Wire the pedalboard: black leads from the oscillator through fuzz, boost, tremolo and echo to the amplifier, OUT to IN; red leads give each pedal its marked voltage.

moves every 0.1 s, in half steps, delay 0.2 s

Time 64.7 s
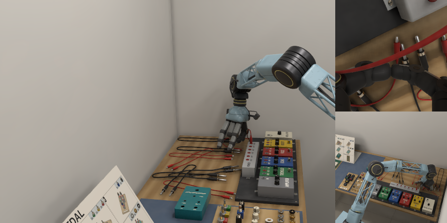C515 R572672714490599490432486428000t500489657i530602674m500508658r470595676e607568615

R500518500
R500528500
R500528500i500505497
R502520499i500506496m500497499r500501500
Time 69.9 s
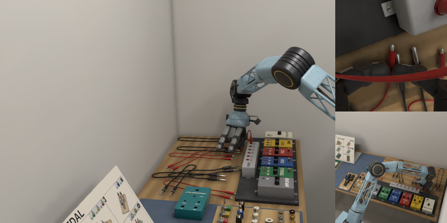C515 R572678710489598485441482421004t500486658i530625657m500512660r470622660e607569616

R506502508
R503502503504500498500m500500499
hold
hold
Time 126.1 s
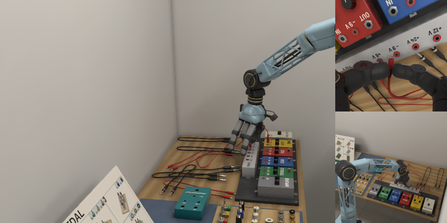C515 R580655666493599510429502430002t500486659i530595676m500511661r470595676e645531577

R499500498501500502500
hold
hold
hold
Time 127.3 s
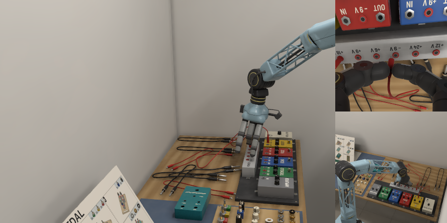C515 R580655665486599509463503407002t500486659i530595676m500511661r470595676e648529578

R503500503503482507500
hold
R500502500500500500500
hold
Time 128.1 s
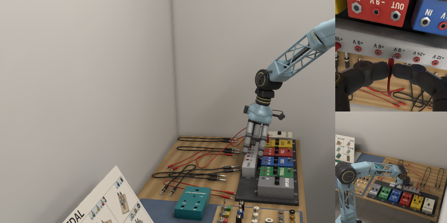C515 R580655666477597508485505401002t500486659i530595676m500511661r470595676e652528580

R497504488
hold
hold
hold
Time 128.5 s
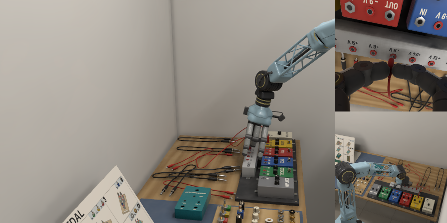C515 R580656664477597509485505401002t500486659i530595676m500511661r470595676e653527579

R498502501
R494504500497498499500
R492504501
R496506502500500500500
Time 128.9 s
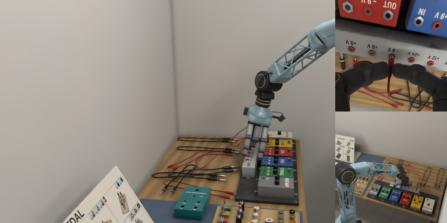C515 R580657664477597508486505401002t500486659i530595676m500511661r470595676e653527579

R500506500
R500506500
R500508500
R500508500
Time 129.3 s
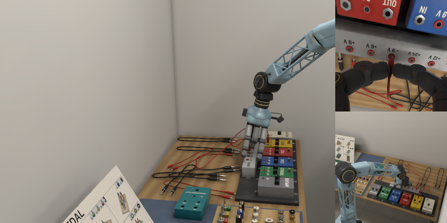C515 R579658664477597508486505401002t500486659i530595676m500511661r470595676e651528580

R500498500
hold
hold
hold
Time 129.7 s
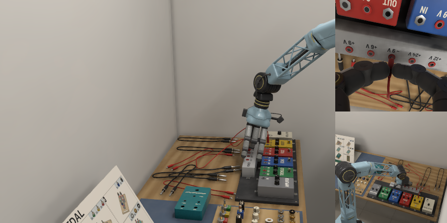C515 R579658664477597508486505401002t500486659i530595676m500511661r470595676e651528580

hold
hold
R493486503498500494500t500514491i500499501m500480487r500499501
R483472507495502489500t500512493m500483490
R466480512494504481500t500510494m500486492e443524504
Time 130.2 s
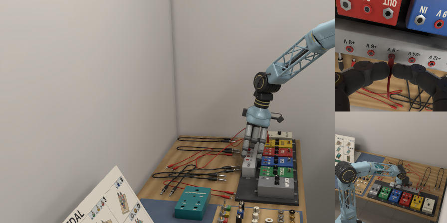C515 R579658664477597508486505401002t500486659i530595676m500511661r470595676e651528580

R452494515491504473500t500509494m500488493e408544514
R444504521489504468500t500507495m500490494e390558517
R446508520489504468500m500491495
R449510517489504468500t500506496
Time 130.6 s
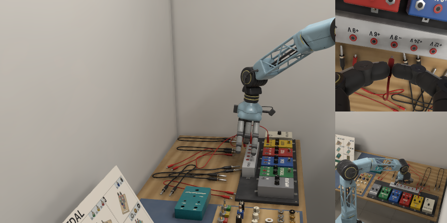C515 R572654666491600503484502401002t500486659i530594676m500511661r470595677e639533580

R449514517489504468500m500492495
R454526515489504468500
R462540513486502467500m500492496e420588557
R468546511486502467500e433586569
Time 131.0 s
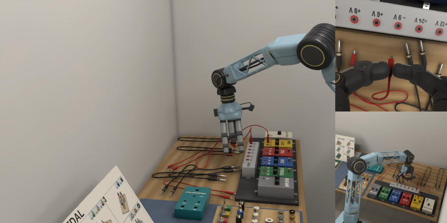C515 R561655670515599495481498402002t500486659i530594676m500511661r470595677e616549586

R476548510487502469500e441588561
R481548506489502474500e445586545
R490544502492502486500t500505497e457564516
R498536501497502499500e473532487
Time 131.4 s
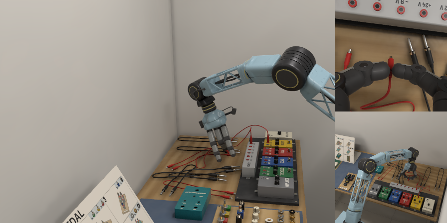C515 R555664673539591485478493403002t500486659i530594676m500511661r470595677e600568599

R503524497504502520500e494492459
R504520498508502536500e513462438
R506514500511502543500e521452435
R504518500511504543500e531446448
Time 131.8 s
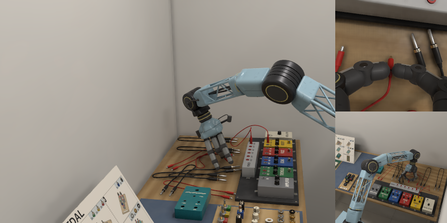C515 R553672673539590482477491403002t500486659i530594676m500511661r470595677e594576597

R506520500511504543500e543440467
R506516500510502539500t500504498m500495497e547440483
R504512498506502524500t500501499m500498499
Rt500499500m500501500
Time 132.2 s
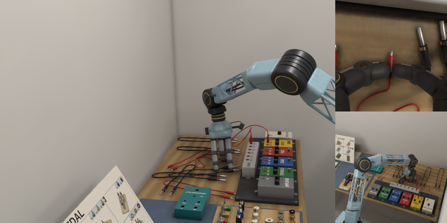C515 R554677673508599489477491403002t500486659i530596675m500511661r470594677e600565587

hold
Rt500498500m500501500
Rt500498500m500502500
Rt500497500m500503500
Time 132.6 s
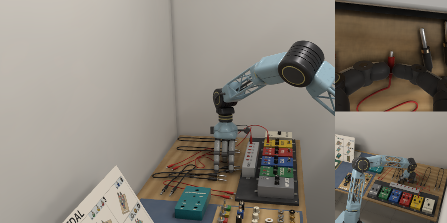C515 R554678672498599490477490403003t500486659i530600674m500512661r470595677e604560587

Ri500492504
Ri500491504
Ri500490505
R499498503i500489505
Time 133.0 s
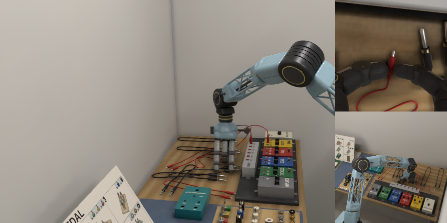C515 R554678672498599490477490403008t500483659i530600674m500515661r470595677e604560587

R499482503i500488505
R498460501i500488505
R499428498i500499501r500502499
R500404500t500501500i500516492r500515492
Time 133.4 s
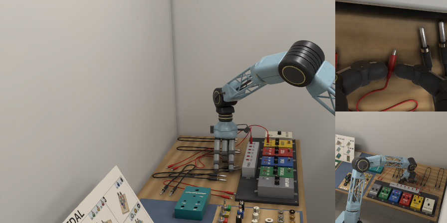C515 R554676673498600490477490403009t500483659i530593677m500515661r470594677e605560586

R502394499i500522489m500499499r500522487
R499398498t500501499i500527484r500523485
R500414500i500519488r500515489
R501436502i500514490r500510492
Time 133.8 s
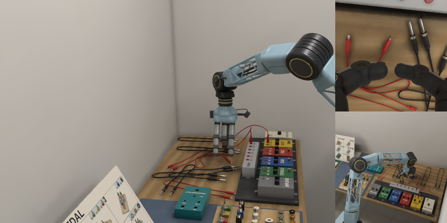C515 R554657673498600491477491403009t500483659i530601673m500515661r470606671e611553583

R500468500i500508493
R500490500r500504497
Ri500502498
Ri500505496
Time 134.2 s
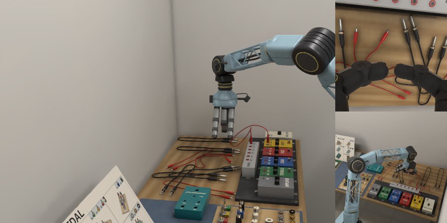C515 R554643673498600491477491403008t500484658i530623659m500514660r470623659e614550582

Ri500505496
hold
hold
hold
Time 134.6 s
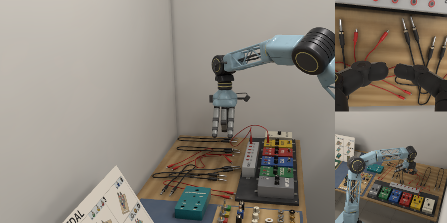C515 R554643673498600491477491403008t500484658i530624658m500514660r470625657e614550583

hold
hold
hold
hold
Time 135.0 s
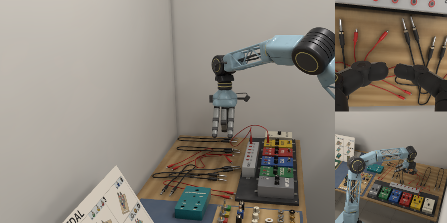C515 R554643673498600491477491403008t500484658i530623658m500514660r470625657e614550583

hold
hold
hold
hold
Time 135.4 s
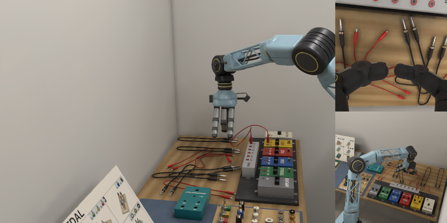C515 R554643673498600491477491403008t500484658i530623658m500514660r470625657e614550583

hold
hold
hold
hold
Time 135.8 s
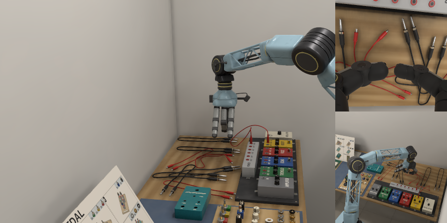C515 R554643673498600491477491403008t500484658i530623658m500514660r470625657e614550583

hold
hold
hold
hold
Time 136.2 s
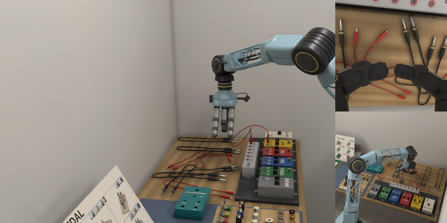C515 R554643673498600491477491403008t500484658i530623658m500514660r470625657e614550583

hold
hold
hold
hold
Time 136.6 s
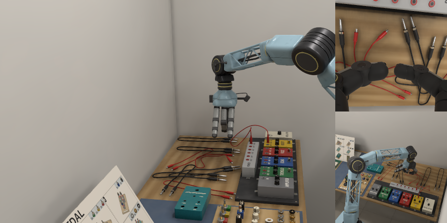C515 R554643673498600491477491403008t500484658i530623658m500514660r470625657e614550583

hold
hold
hold
hold
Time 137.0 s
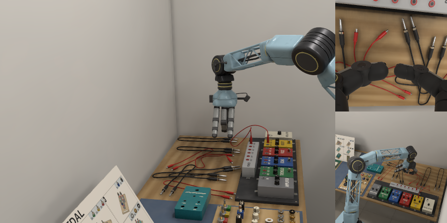C515 R554643673498600491477491403008t500484658i530623658m500514660r470625657e614550583

hold
hold
hold
R495500504506502515500
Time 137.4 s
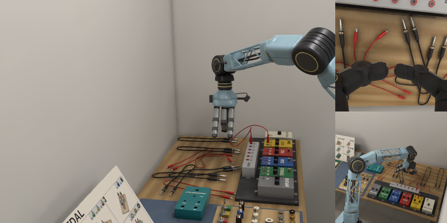C515 R554643673498600491477491403008t500484658i530623658m500514660r470625657e614550583

R489502509511506532500
R487500510514508544500e571446488
R482504514515510552500e584442493
R482504514517510556500
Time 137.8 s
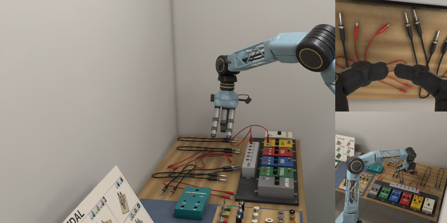C515 R552643674487599495476492403007t500484658i530623658m500514660r470625657e619546581

R484504513519510555500
R485504511517508547500
R490502508515508535500
R496502506508504518500
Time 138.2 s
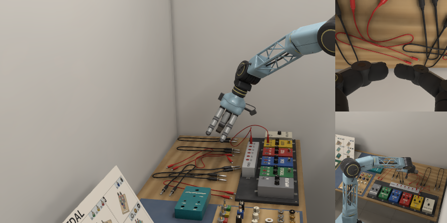C515 R547644677451587509471494404007t500484658i530623658m500514660r470625657e635535581

R501500502503502507500
hold
hold
hold
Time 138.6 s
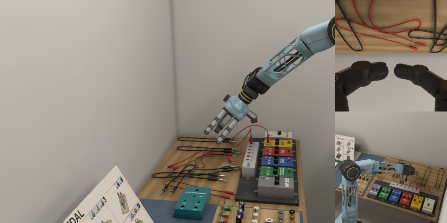C515 R546644679438577516469495405007t500484658i530623658m500514660r470625657e642532584

hold
R497496503501500502500
R496492506503500503500
R495488509506500504500
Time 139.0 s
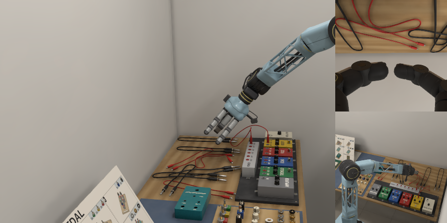C515 R546644678438576517469495405007t500484658i530623658m500514660r470625657e642532583

R492484512509500505500
R492480516509500507500
R491476519512500508500
R492472523514502507500
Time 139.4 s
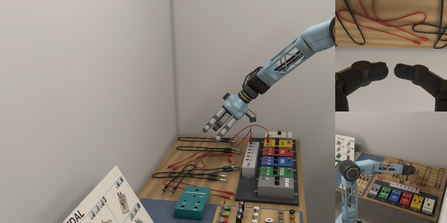C515 R544641681435574520469499405007t500484658i530623658m500514660r470625657e643532584

R493468525515504509500e520492507
R494466526515504509500e525490509
R497462529516504508500e525490507
R500460530520506507500e523490503
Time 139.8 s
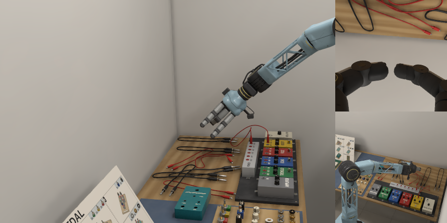C515 R542635686431567528467506406007t500484658i530623658m500514660r470625657e646530585

R505460533519508505500e525490503
R510460535519508505500e528492504
R515460535519510503500e528492504
R518460532518512501500e529490501
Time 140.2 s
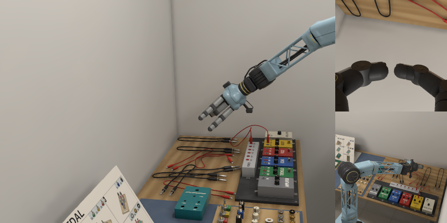C515 R543626693430559540462518409007t500484658i530623658m500514660r470625657e651528586

R523460529519512499500e530490500
R530464531517512495500e530490500
R533470527512514493500e528492499
R535476527510516492500e524492501
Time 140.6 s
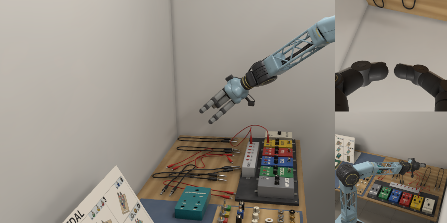C515 R547618701434553554455530416007t500484658i530623658m500514660r470625657e658526586

R534486525505520491500
R532498524498522490500
R520512518492524490500e496504512
R521526519485528491500
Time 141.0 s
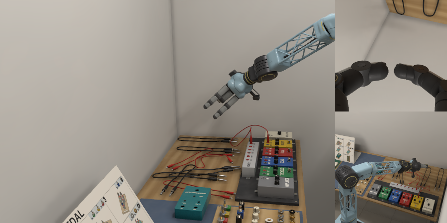C515 R555614707445554564447538424007t500484658i530623658m500514660r470625657e663525586

R512540508482528492500
R511544506478528494500
R507550495474524496500
R505552487474522496500
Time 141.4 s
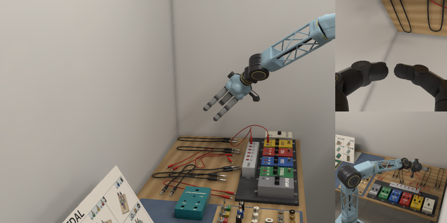C515 R559620709462564567435533431007t500484658i530623658m500514660r470625657e661526590

R504552479472520494500
R502550473469518493500
R500548468470516495500
R495544463470514495500
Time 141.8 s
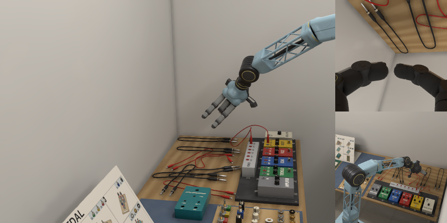C515 R561632705475578557425522437007t500484658i530623658m500514660r470625657e656528595

R494540459470512495500
R491536458469510498500
R491532458471508499500
R489526459473506498500
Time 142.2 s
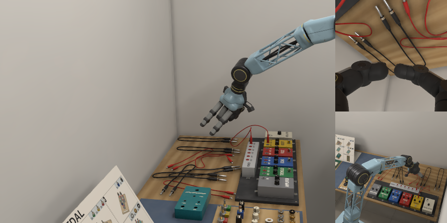C515 R560642697483590540420511442007t500484658i530623658m500514660r470625657e652531601

R489522459473504498500
R487516464476504499500
R489512468478504500500
R490510470481502501500
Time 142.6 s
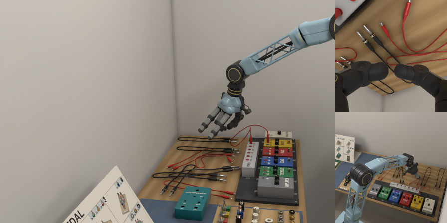C515 R558647687485596522417500444007t500484658i530623658m500514660r470625657e650533605

R492508475486500502500
R494504481489500500500
R494502485491500499500
R498502490494500500500
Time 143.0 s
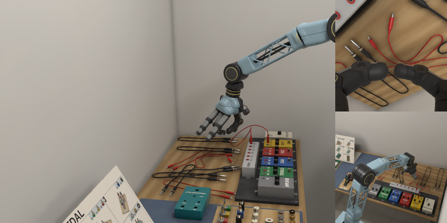C515 R556649680485598511416493446007t500484658i530623658m500514660r470625657e649534608

hold
hold
hold
R502522499497504497500m500499500
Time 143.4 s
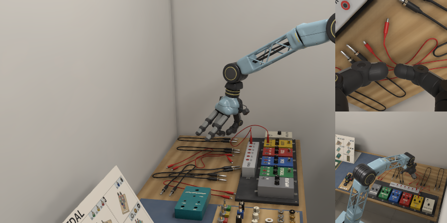C515 R555650679485599507416491446007t500484658i530623658m500514660r470625657e649535609

R504546498492508497500t500501500i500501499m500498499
R504566498490510496500t500503499i500499501m500495498r500497502
R507572497489510494500t500501500i500501498m500499500r500500499
R507570495491510493500t500502499i500500499m500497499r500499500
